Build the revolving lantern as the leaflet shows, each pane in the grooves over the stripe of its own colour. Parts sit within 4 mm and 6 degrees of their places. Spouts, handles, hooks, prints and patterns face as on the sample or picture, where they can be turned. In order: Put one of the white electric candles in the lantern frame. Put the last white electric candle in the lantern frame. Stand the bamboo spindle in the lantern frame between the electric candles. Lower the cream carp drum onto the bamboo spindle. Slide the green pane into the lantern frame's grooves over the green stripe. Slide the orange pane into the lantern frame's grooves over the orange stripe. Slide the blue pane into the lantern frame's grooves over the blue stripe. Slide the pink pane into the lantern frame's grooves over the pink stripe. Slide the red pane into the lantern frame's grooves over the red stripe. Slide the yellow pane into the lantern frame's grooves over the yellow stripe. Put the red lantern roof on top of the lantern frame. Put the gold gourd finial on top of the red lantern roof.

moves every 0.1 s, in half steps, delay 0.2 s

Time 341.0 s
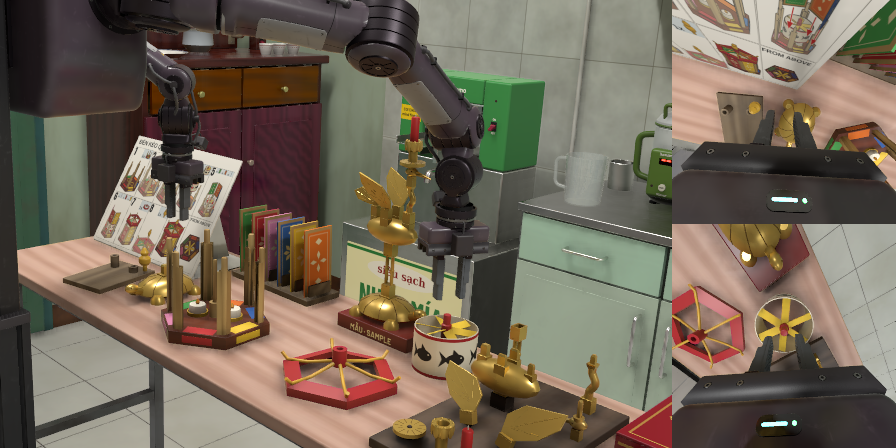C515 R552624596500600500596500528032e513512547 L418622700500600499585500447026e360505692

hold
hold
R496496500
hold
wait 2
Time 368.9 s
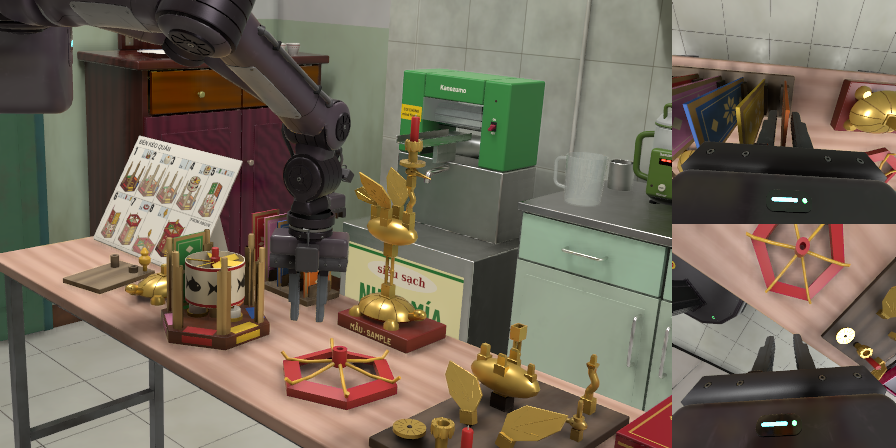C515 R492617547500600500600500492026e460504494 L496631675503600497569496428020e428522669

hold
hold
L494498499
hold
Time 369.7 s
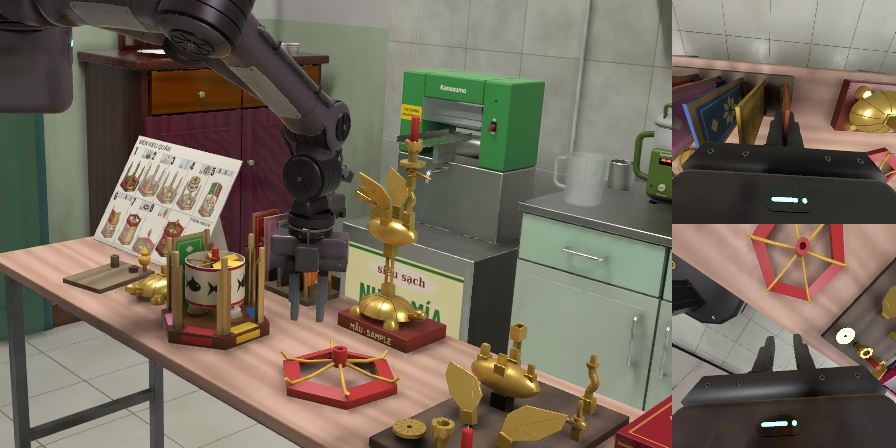C515 R492617547500600500600500492026e460504494 L495631675503600497569496428004e428522670

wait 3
L492498501
L490498501
hold
hold
L492480499
L492458499
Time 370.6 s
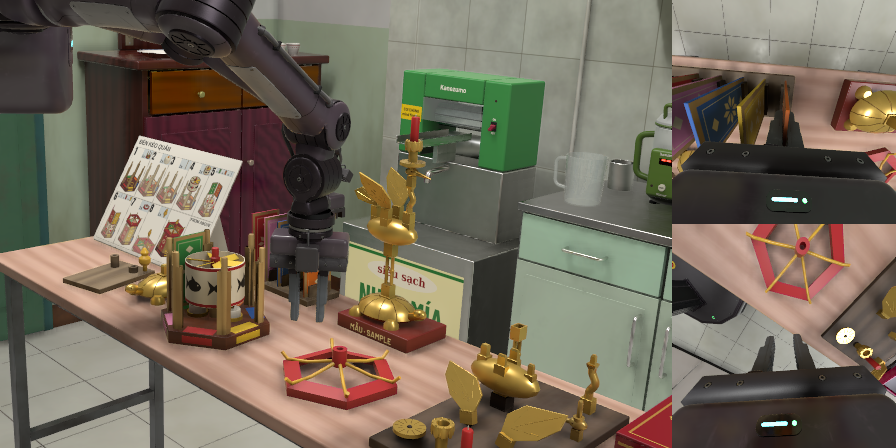C515 R492617547500600500600500492026e460504494 L495631676503600497570496428004e427522671

L496430502
L494410501
L494396499
L492394497500502500500e490430523
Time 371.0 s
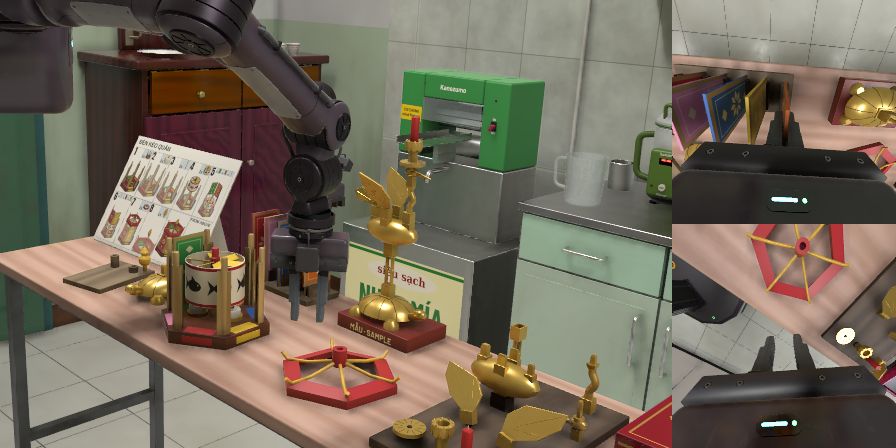C515 R492617547500600500600500492026e460504494 L495620676503600497569496428004e425512679

L479398490500510502500e486434523
L458406478500520502500e475436530
L435430464500532502500e467448535
L416454455502542502500
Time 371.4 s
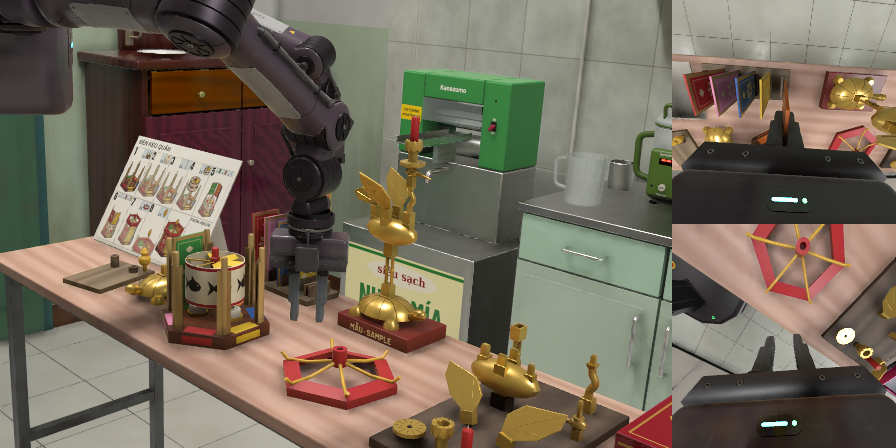C515 R492617547500600500600500492026e460504494 L493601675503600497567496426004e422500685

L406470448502548502500
L406472446502548502500
L406476446502548502500
L408478446502548502500
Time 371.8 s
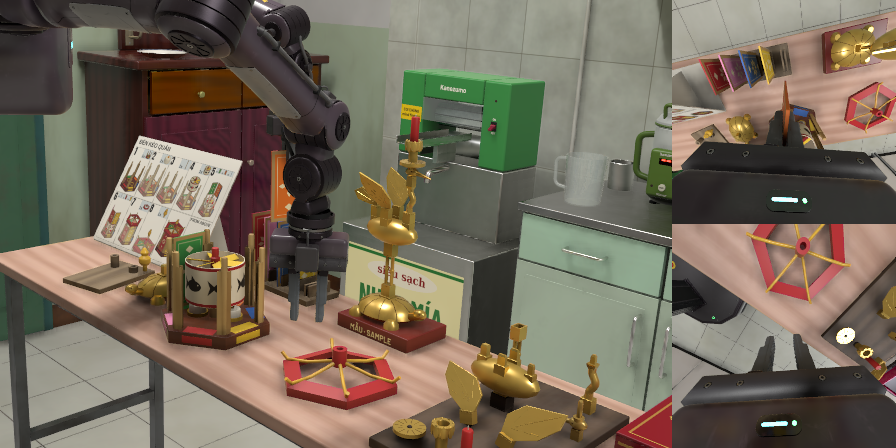C515 R492616547500600500600500492026e460504494 L477589665502600498543498410004e413489694

L414490450502546502500e485482507
L423504457502540502500
L450520474500526502500
L479532488500510502500
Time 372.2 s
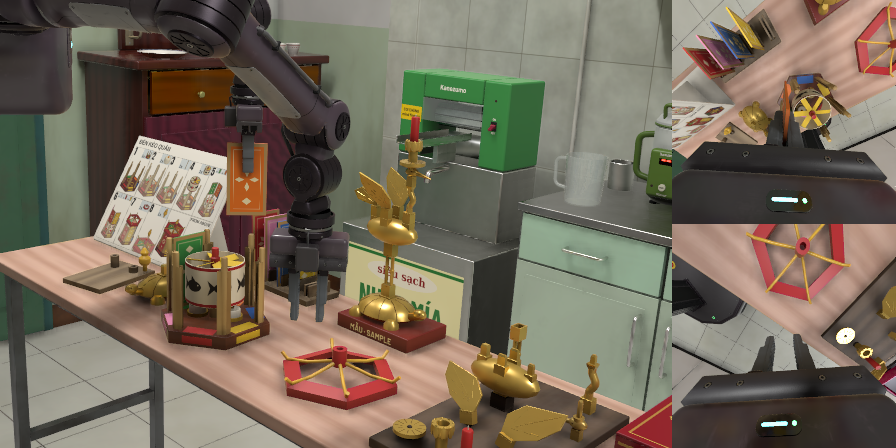C515 R492616547500600500600500492026e460504494 L456585652500600500504500400004e406484698

L494524497
hold
hold
hold
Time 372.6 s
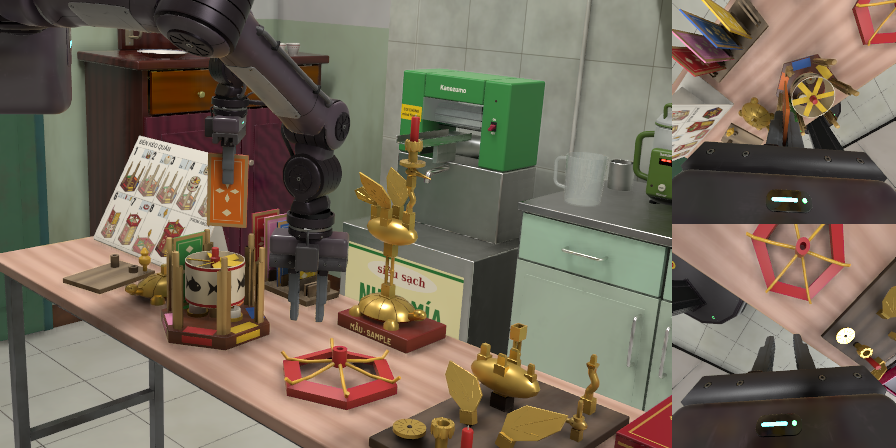C515 R492617547500600500600500492026e460504495 L451590650499600500496500400004e407486698

hold
hold
L500500500
L502500500
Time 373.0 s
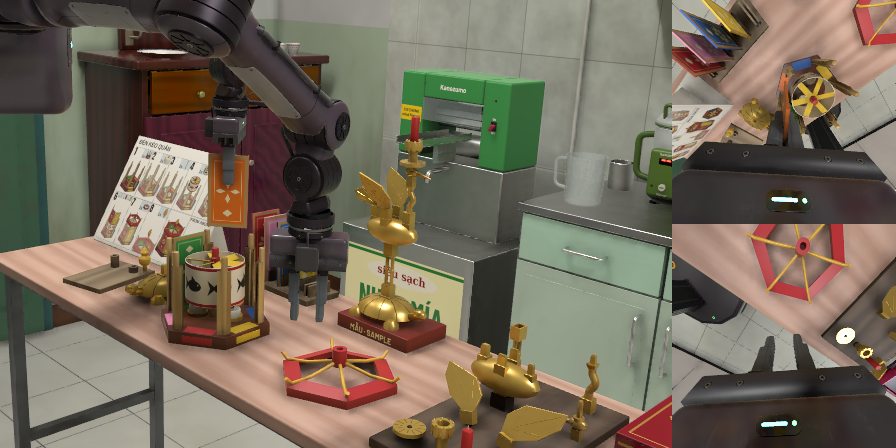C515 R492616547500600500600500492026e460504494 L451590650499600500496500400004e407486698

hold
hold
hold
L496504502500502498500
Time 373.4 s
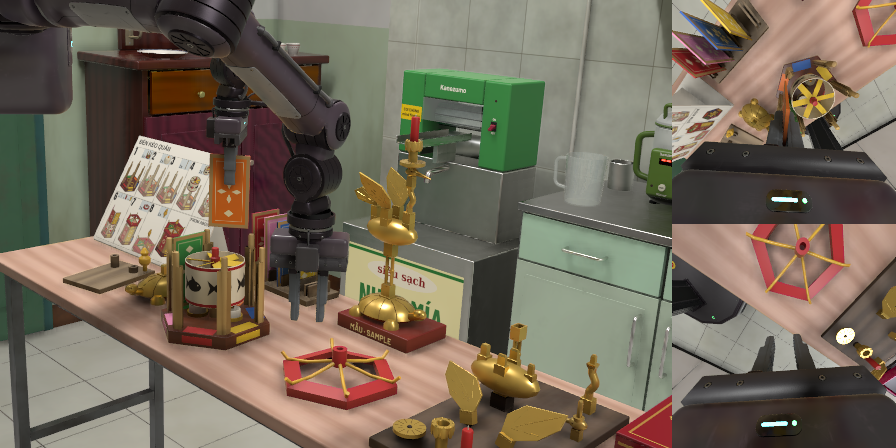C515 R492617547500600500600500492026e460504494 L452590650499600500496500400004e407487698

L498510502
L498514502500504498500
L498518500498510498500
L496522500498520500500
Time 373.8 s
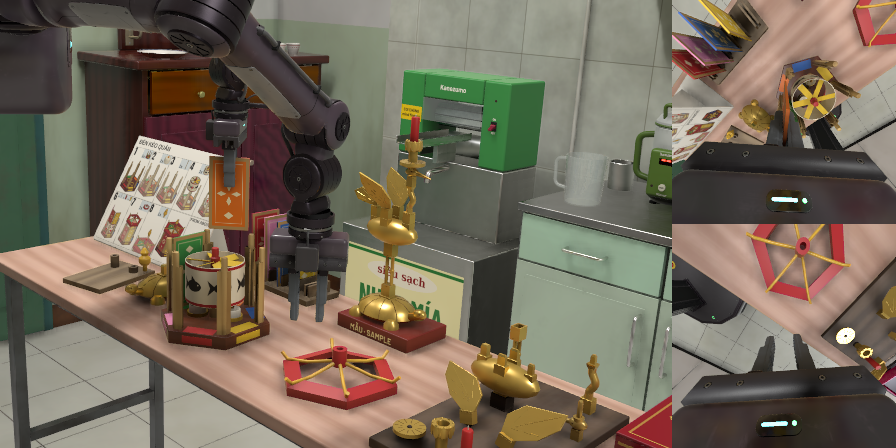C515 R492616547500600500600500492026e460504494 L452592650500600500494500400004e407488698

L496524502500528500500
L498526500500520500500
L498526500500508500500
L498516502
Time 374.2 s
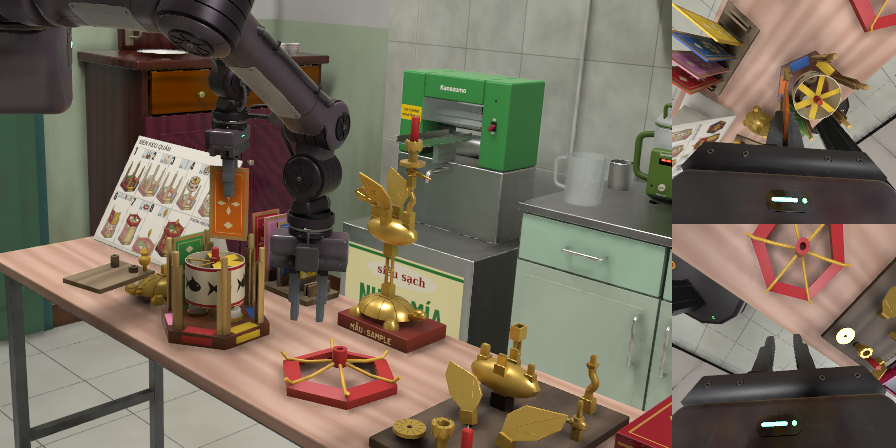C515 R492616547500600500600500492026e460504494 L452596650500600500480500402004e408489698

hold
hold
hold
L498514500
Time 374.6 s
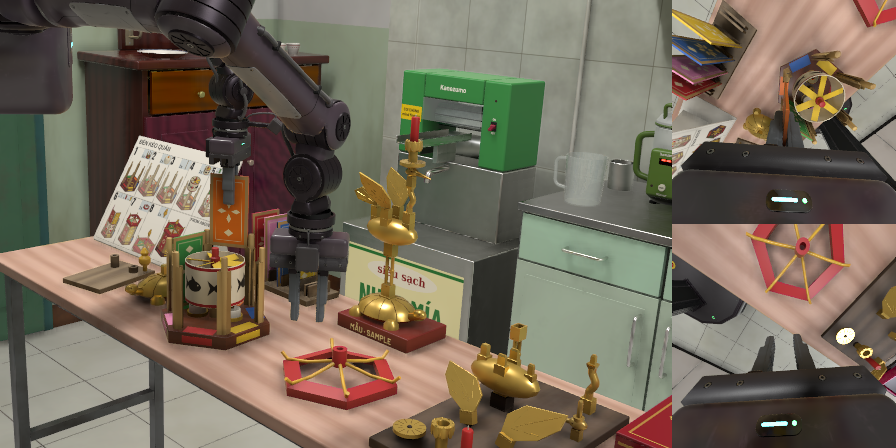C515 R492617547500600500600500492026e460504494 L452600650500600500478500402004e409491697

L498534500
L498556500e512548495
L498572500
L496580500
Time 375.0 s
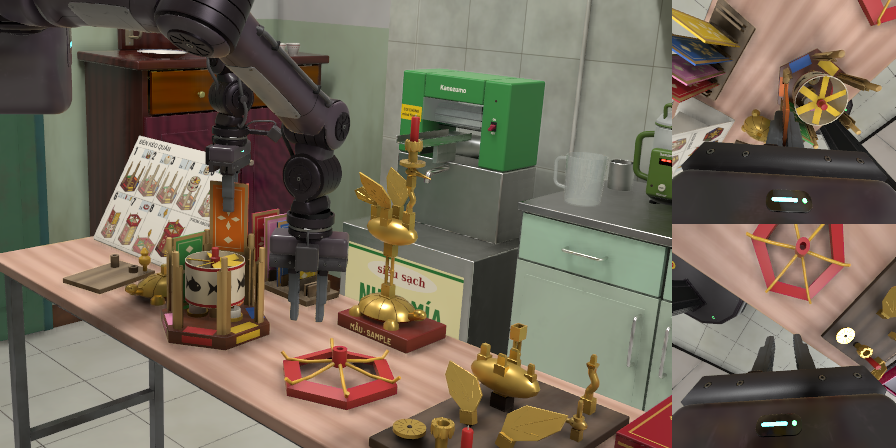C515 R492616547500600500600500492026e460504494 L452605650500600500478500402004e410493697

L498578502e513554487
L498564500e505556492
L498546500
L496530502
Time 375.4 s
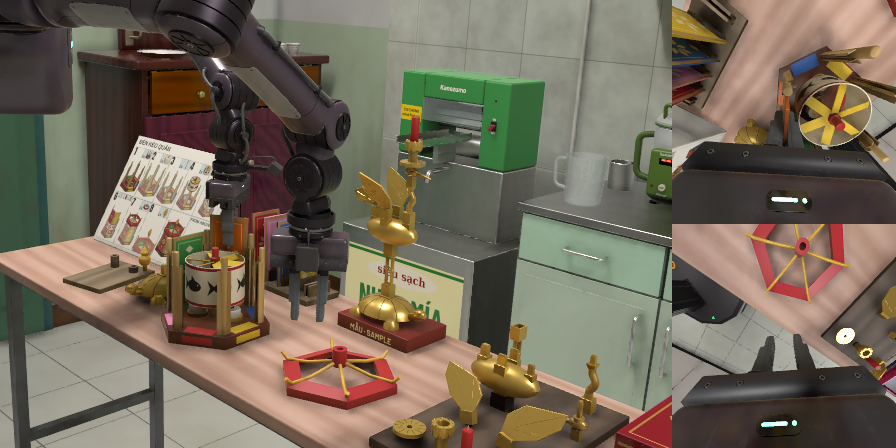C515 R492616547500600500600500492026e460504494 L452622650500600500478500402004e413505695

L498518502
L498510500
L498502500
hold
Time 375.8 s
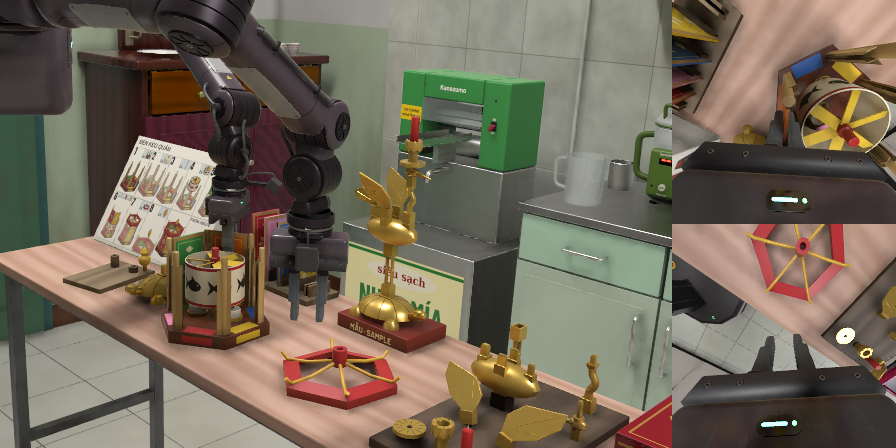C515 R492616547500600500600500492026e460504494 L452628650500600500478500402004e413511694

hold
L498500500500498500510
hold
hold
hold
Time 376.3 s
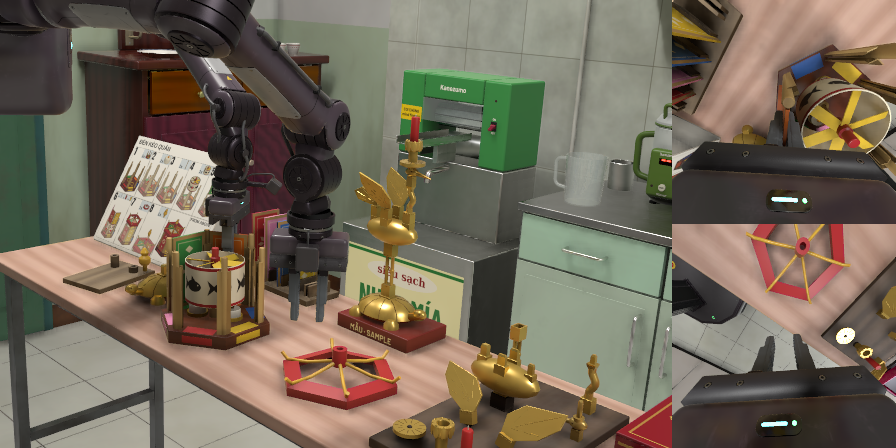C515 R492617547500600500600500492026e460504494 L452628650500600500479500402004e413512694

hold
hold
hold
hold
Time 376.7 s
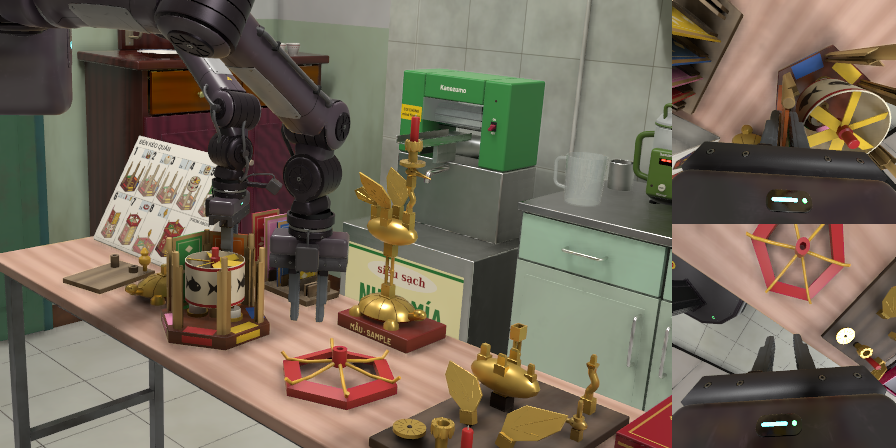C515 R492617547500600500600500492026e460504494 L452629650500600500479500402014e413512694

L496482502
L498462502
L500438500
L498420502
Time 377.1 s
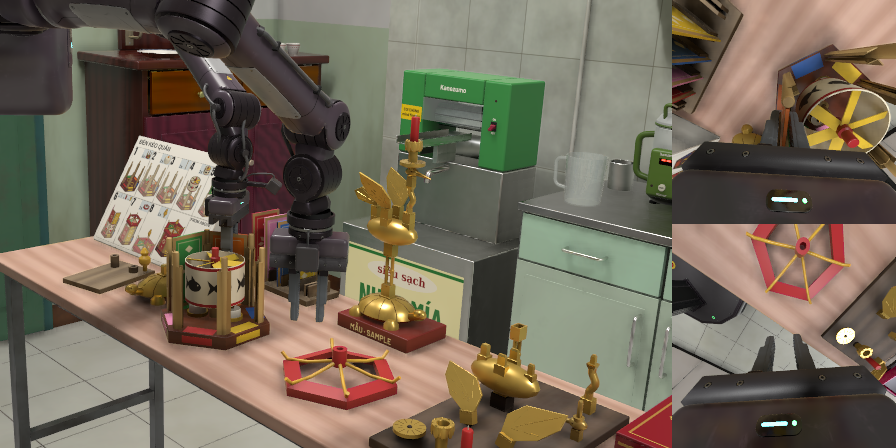C515 R492617547500600500600500492026e460504494 L452626650500600500479500402014e413510695

L505410512500492500500
L516416527500478500506
L534448553500462500500
L548484572498448502500
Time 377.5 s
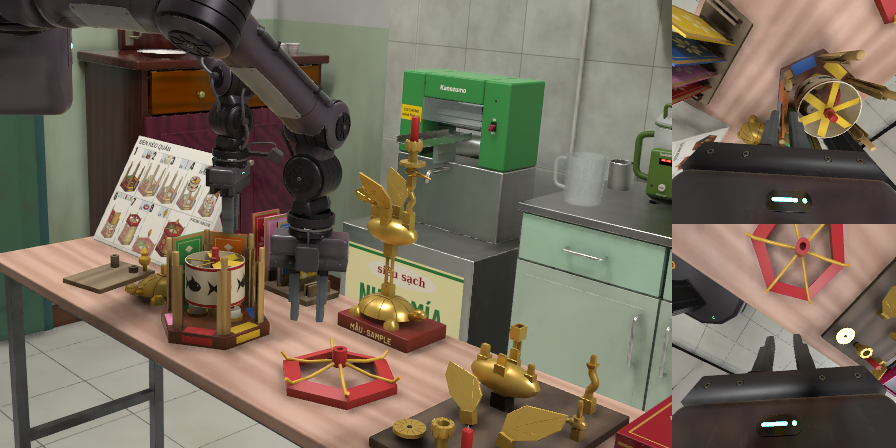C515 R492617547500600501600500492026e460504494 L452611651501600500481500402014e409503698

L555508581496440502500
L555518583498440500500e506516497
L555522583498440498500e513514491
L553522579498440498500e517520485
